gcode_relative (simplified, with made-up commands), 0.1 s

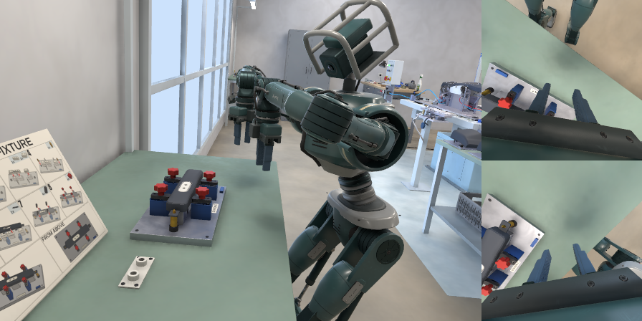R 319 -165 180, 0 0 -100, -81 -59 0, 43. L 321 115 179, 0 0 -100, -9 100 0, 44. Base. Camera 622 1113 482, -22 -94 -28, -98 21 7

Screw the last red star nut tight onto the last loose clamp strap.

G4 P0
